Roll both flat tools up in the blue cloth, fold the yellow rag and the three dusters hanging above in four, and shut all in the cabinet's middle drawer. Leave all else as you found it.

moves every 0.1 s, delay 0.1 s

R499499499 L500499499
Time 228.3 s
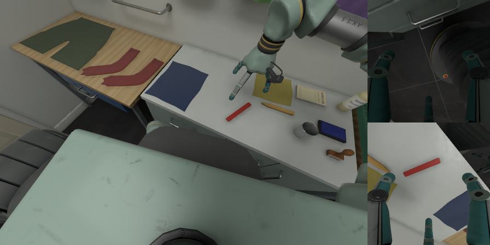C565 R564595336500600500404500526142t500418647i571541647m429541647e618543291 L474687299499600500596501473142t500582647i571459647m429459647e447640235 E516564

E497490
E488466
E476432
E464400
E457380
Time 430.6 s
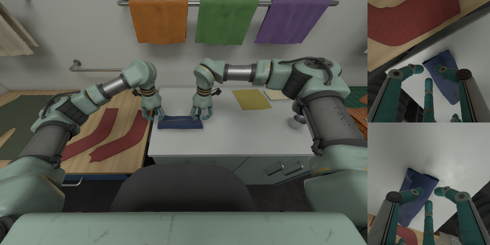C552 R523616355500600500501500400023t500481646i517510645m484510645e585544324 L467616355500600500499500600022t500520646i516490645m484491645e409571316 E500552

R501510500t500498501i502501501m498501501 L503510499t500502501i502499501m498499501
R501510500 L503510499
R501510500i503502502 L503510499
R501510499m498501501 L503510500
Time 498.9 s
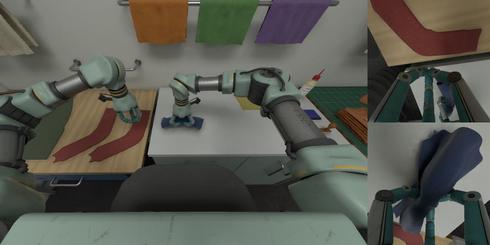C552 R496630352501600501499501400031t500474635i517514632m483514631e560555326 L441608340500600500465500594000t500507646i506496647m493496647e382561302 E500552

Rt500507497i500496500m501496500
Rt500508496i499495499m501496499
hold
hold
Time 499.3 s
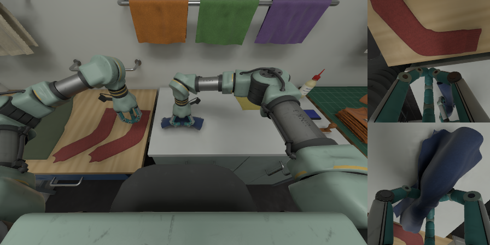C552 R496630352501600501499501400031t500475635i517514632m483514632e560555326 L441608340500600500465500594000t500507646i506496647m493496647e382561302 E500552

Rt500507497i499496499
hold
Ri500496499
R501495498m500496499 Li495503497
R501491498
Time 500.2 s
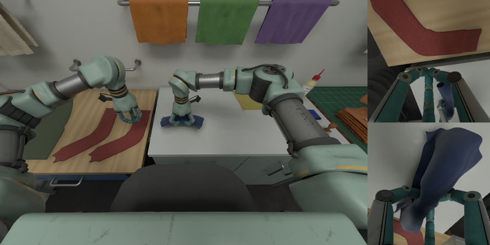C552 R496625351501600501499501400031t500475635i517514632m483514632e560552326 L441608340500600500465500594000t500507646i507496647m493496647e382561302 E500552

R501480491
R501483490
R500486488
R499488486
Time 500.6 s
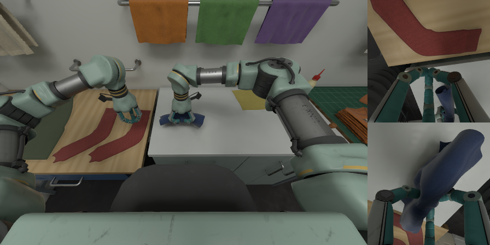C552 R496619349501600501499501400031t500475635i517514632m483514632e561548326 L441608340500600500465500594000t500507646i507496647m493496647e382561302 E500552

R499488484 Lt500497498
R499489481
R499490479 Li495503498m505502498
R499491476
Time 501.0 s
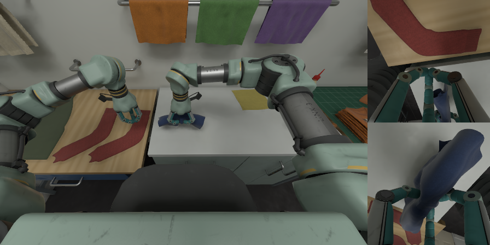C552 R495616344501600501499501400031t500475635i517514632m483514632e562546326 L441608340500600500465500594000t500508646i507496647m493496646e382561302 E500552

R498492474
R498493472
R498495472
R498496473
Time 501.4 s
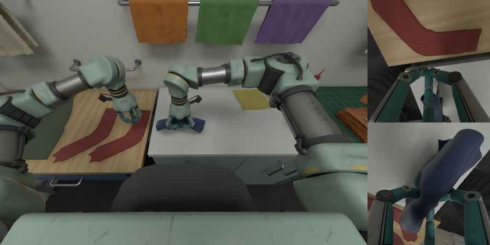C552 R494614335501600501499501400031t500474635i517514632m483514632e563544326 L441608341500600500465500594000t500508646i507496647m493496647e382561302 E500552

R499497477
R499498482
R500498488
hold
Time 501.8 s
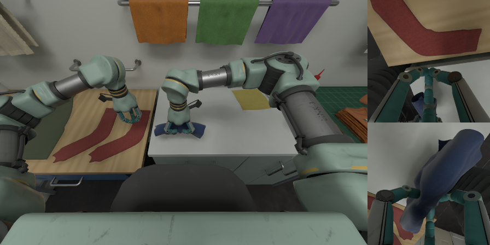C552 R493613329501600501499501400031t500475635i517514632m483514632e562544326 L441608341500600500465500594000t500508646i507496647m493496647e382561302 E500552

hold
hold
hold
hold
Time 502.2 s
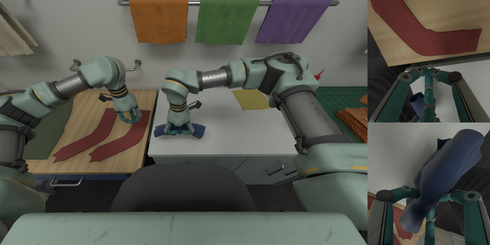C552 R493613328501600501499501400031t500474635i517514632m483514632e562544326 L441608341500600500465500594000t500508646i507496647m493496647e382561302 E500552

hold
hold
hold
hold
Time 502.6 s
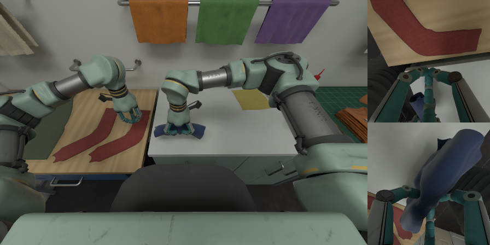C552 R493613328501600501499501400031t500474635i517514632m483514632e562544326 L441608341500600500465500594000t500508646i507496647m493496647e382561302 E500552

hold
L502500508502500500500
L503501517505500500500
L504502526507500500500
L504502530508500500500
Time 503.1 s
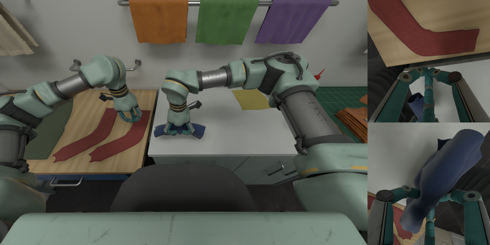C552 R493613328501600501499501400031t500474635i517514632m483514632e562544326 L441609344500600503465497594000t500508646i507496647m493496647e384563303 E500552

L504503532509500501500
L505503532509500501500
L504503530509500501500
L504502525507500500500
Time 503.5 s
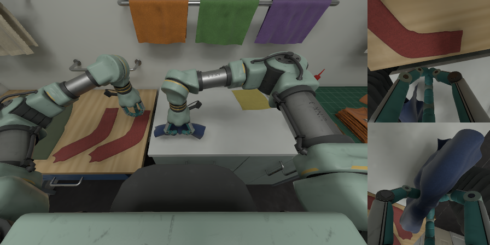C552 R493613328501600501499501400031t500474635i517514632m483514632e562544326 L442610353500599511465490593000t500508646i507496647m493496647e387565305 E500552

L503501517505500500500
hold
hold
L501498499
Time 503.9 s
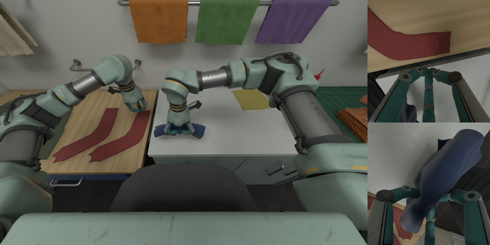C552 R493613328501600501499501400031t500474635i517514632m483514632e562544326 L443611361500599517465484592000t500508646i507496647m493496647e389568307 E500552

hold
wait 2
R501499497
R501499495
R501500492
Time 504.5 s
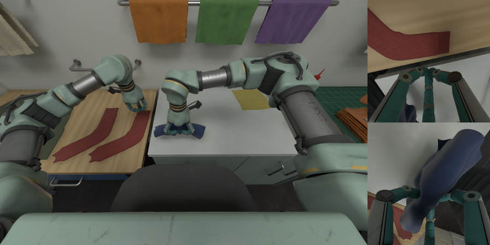C552 R493613328501600501499501400031t500474635i517514632m483514632e562544326 L443611361500599517465484592000t500508646i507496647m493496647e389568307 E500552

R501500489
R501502486
R501503485
R501504484
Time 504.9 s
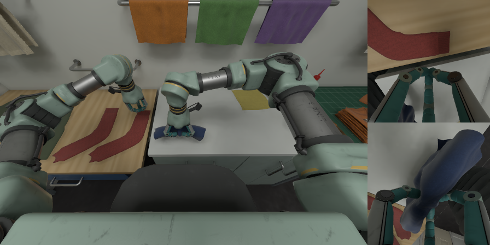C552 R493614326501600501499501400031t500474635i517514632m483514632e562545326 L443611360500599517465484592000t500508646i507496647m493496647e389568307 E500552

R502505485
R502507486
R501508487
R501510489
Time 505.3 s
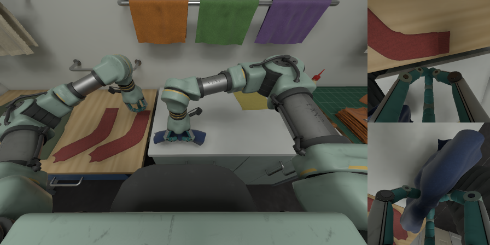C552 R494616321501600501499501400031t500474635i517514632m483514632e562547326 L443611361500599517465484592000t500508646i507496647m493496647e389568307 E500552

R501511490
R501513492
R501513495
R501513500
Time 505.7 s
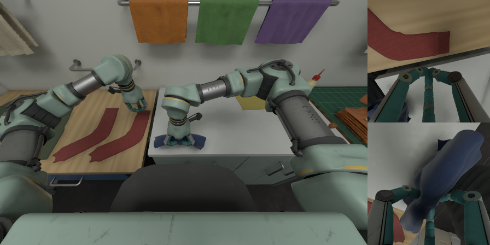C552 R493620318501600501499501400031t500474635i517514632m483514632e561550326 L443611361500599517465484592000t500508646i507496647m493496647e389568307 E500552

R501513504
R501513507
R501512509
R501511510
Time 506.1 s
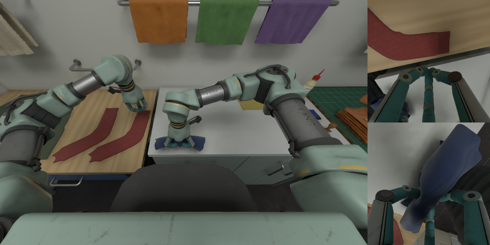C552 R494625319501600501499501400031t500474635i517514632m483514632e561553326 L443611361500599517465484592000t500508646i507496647m493496647e389568307 E500552

R501511510
R501510511
R501510511
R501509511
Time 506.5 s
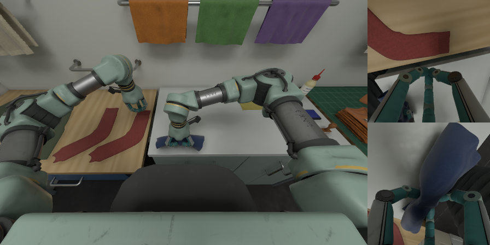C552 R494629323501600501499501400031t500474635i517514632m483514632e562556326 L443611361500599517465484592000t500508646i507496647m493496647e389568307 E500552

R501509511 Li494503497
R501508511
R501508512
R501508511
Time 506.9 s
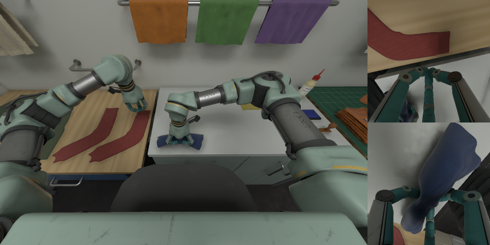C552 R494632327501600501499501400031t500474635i517514632m483514632e561558326 L443611361500599517465484592000t500508646i506497647m493496647e389568307 E500552

R501508510
R501506509
R501505508
R501503506i499496499m501496499
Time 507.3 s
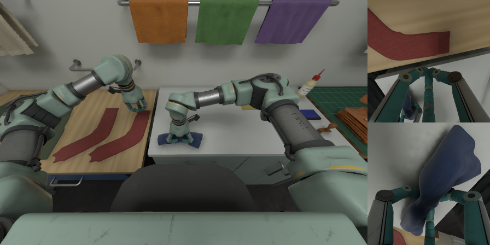C552 R494635331501600501499501400031t500475635i517514632m483514632e561559326 L443611360500599517465484592000t500508646i506497647m493496647e389568307 E500552

R501503504
Rt500508496
Ri499495499
Rm501495499
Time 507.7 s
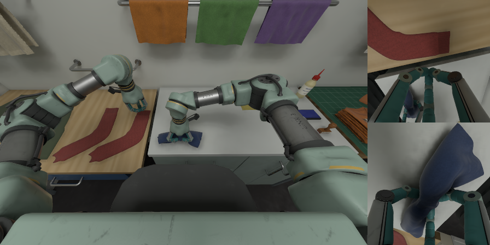C552 R494636332501600501499501400030t500475635i517514632m483514631e561559326 L443611361500599517465484592000t500508646i506497647m493496647e389568307 E500552

Ri498495498
hold
Li495503497
hold
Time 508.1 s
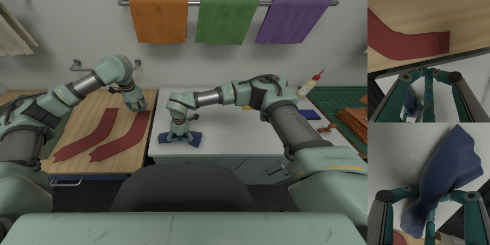C552 R494636332501600501499501400030t500475635i517514631m483514631e561559326 L443611361500599517465484592000t500508646i506497647m493496647e389568307 E500552

Rt500507496i499496499
Rt500502497i503498500m496498501
Rt500496498i508501501m491501502
Rt500495499i509502501m490502502
Rt500495499i509502501m491502502
